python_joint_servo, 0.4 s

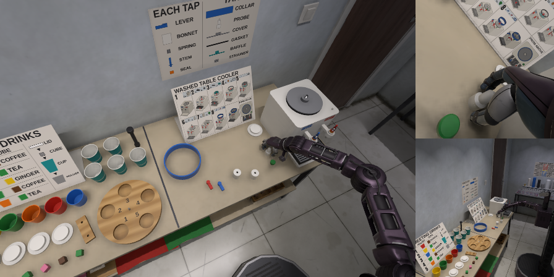R joints 86 37 -104 64 83 -38 19, 659 -197 28, 0 0 -100, 96 27 0, 44, tips 12 11 105, 20 67 105, 5 68 105, -8 34 56, -18 33 50. Torso joints 553. Base. Camera 307 320 988, 48 -23 -85, -40 -91 2
arm.servo_j([1.495, 0.642, -1.809, 1.123, 1.441, -0.665, 0.326])
arm.gripper.move(0.044)
arm.move_thumb(0.012, 0.011, 0.105)
arm.move_index(0.020, 0.067, 0.105)
arm.move_middle(0.005, 0.068, 0.105)
arm.move_ring(-0.008, 0.034, 0.056)
arm.move_little(-0.018, 0.033, 0.050)
torso.move(0.553)
base.move(0.000, 0.000, 0.000)

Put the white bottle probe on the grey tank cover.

arm.servo_j([1.476, 0.636, -1.807, 1.109, 1.433, -0.649, 0.325])
arm.move_thumb(0.013, 0.012, 0.104)
arm.move_little(-0.018, 0.033, 0.049)
